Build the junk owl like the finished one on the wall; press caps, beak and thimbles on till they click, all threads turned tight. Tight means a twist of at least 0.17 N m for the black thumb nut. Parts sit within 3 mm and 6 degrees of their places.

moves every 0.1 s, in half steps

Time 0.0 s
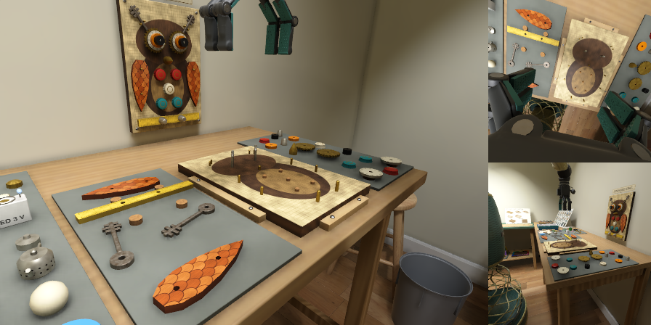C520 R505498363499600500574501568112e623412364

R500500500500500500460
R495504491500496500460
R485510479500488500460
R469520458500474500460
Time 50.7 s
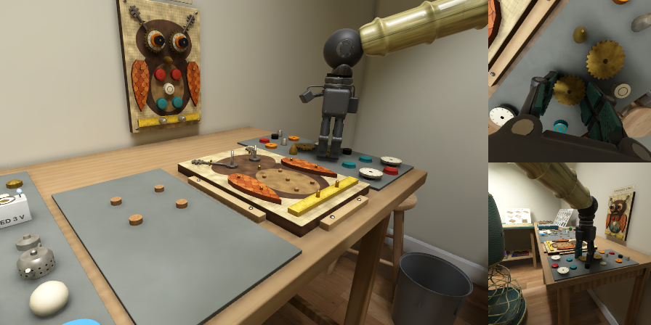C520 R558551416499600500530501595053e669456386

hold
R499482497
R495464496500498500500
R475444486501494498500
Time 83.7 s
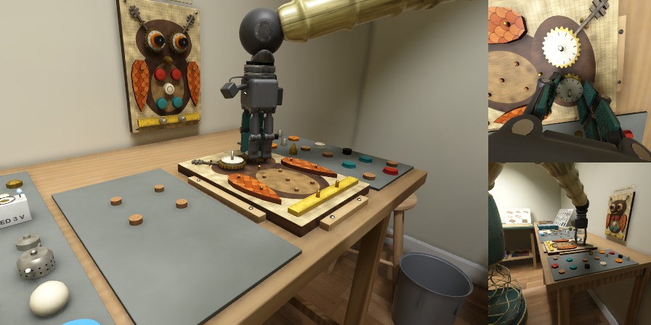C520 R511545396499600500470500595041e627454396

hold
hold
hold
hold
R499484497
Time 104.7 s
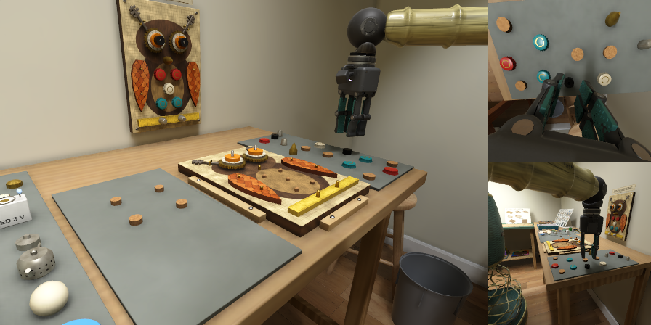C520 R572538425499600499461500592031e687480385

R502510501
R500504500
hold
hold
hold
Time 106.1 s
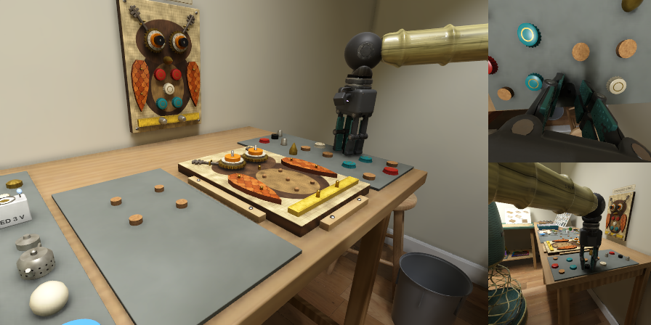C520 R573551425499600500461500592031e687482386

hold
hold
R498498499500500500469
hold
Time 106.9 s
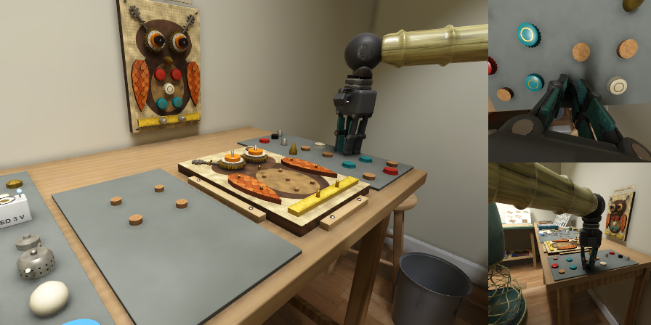C520 R573551425499600499461500592019e687482386

hold
hold
R498482499
R494462498500496500500
R481442488500478500500e486480503
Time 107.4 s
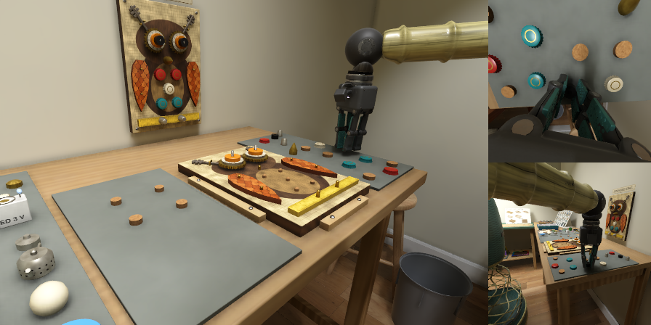C520 R573549425499600499461500592019e686481386

R462430476500460500500e476472508
R440440466501450498500
R424460459500448500500
R415478453500448500500
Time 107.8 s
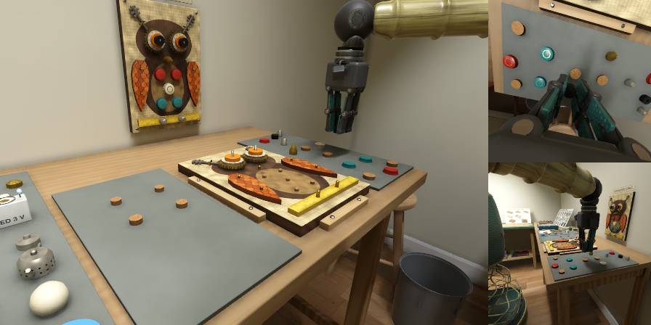C520 R563536420500600500435500576019e677472388

R414488451500448500500
R414494451499448502500e428466519
R411498452499448502500e425474520
R413500453499448502500e422476518
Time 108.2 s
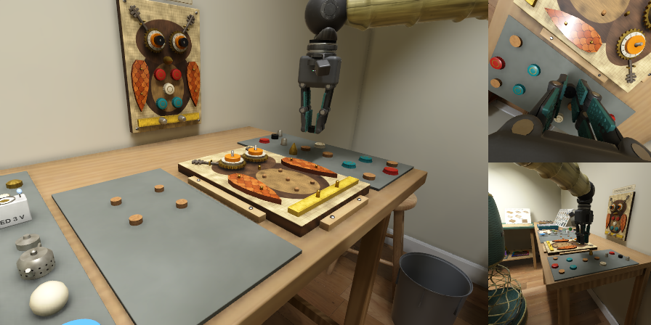C520 R544534409500600500411500545019e661464393

R411500452499448502500e421476516
R412500450499448502500e418478513
R413500453499448502500e416482512
R413500453499448502500e415486509
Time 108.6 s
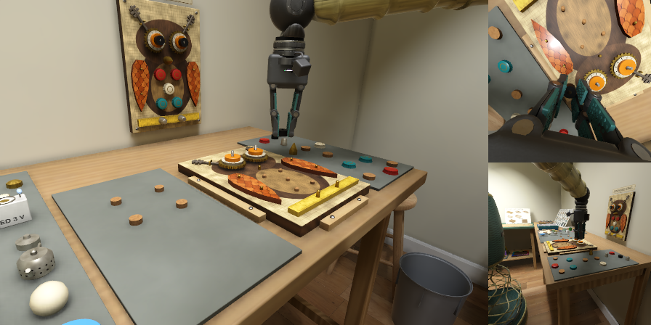C520 R523534398500600499400500501019e642458396

R413500453499448502500e413486507
R417502454501450503500e416492505
R424506457502456501500e423496504
R442508468500466500500
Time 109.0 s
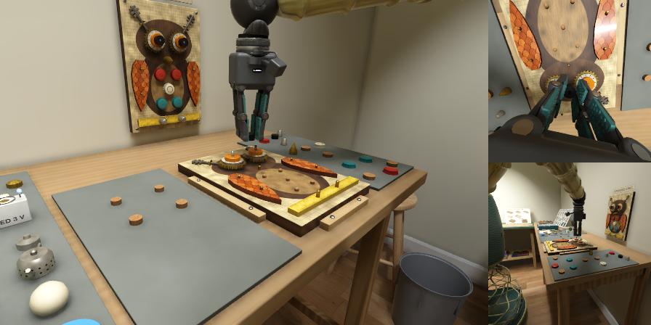C520 R507534389500600500405500468019e623456397

R459508477499476502500
R477506487499484502500
R486506492499490502500
R491506496500494500500
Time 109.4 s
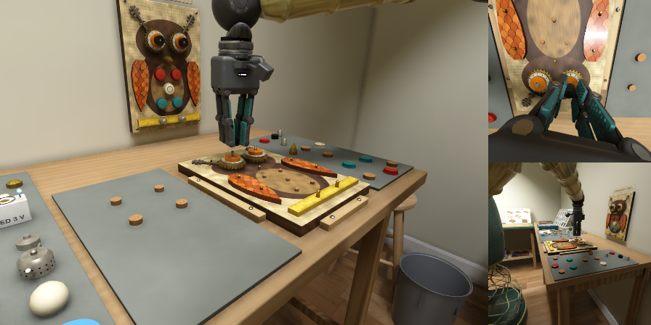C520 R499536384499600499412499452019e617456397

R497504497
R501502498
hold
hold
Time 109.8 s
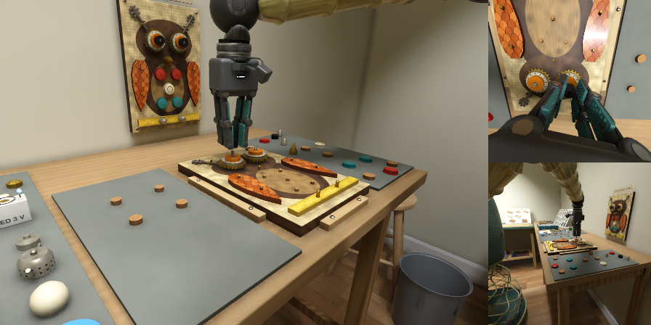C520 R498537384500600499413499451019e616456397

hold
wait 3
R500506500500498500500
R499510502
R499512502
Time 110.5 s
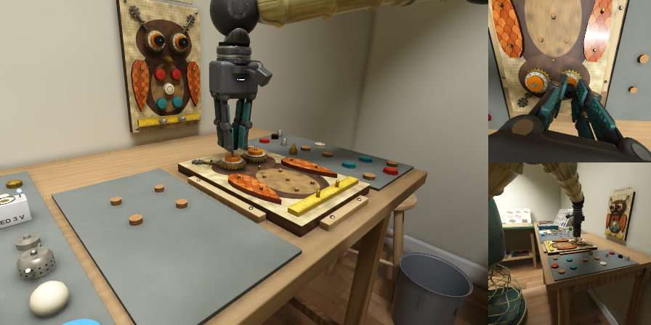C520 R498538384500600499413499450019e616457397

R500512500
R501514498
R499516497
hold
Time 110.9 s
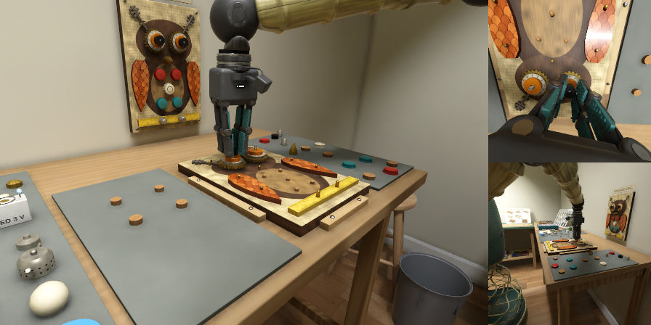C520 R498541384500600499413499450019e615458398

hold
R500502500500542500500e501496498
R500502500500586500500
R500502500500602500500e494476489
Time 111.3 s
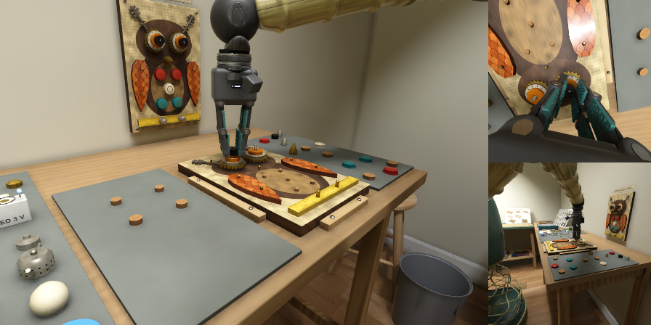C520 R498541384500600499401499489019e615456397

R498502499500602500500
R500502500500602500500e493470484
R500502500502602501500
R500502500500602500500e491468484
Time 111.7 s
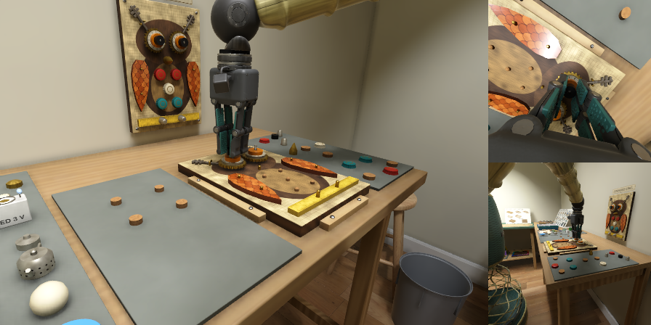C520 R498541384499600499421500561019e614449393

R499502502500602500500e490470483
R499500502500602500500
R499500502501602498500e487464478
R499500502501602498500
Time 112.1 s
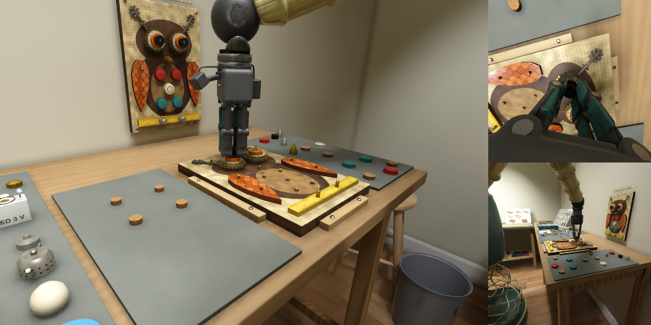C520 R498541384499600499486501599019e611442389

R499500502500602500500e483460472
R499500502501602498500e479460470
R499500502501602498500
R499500502500602500500e478454463
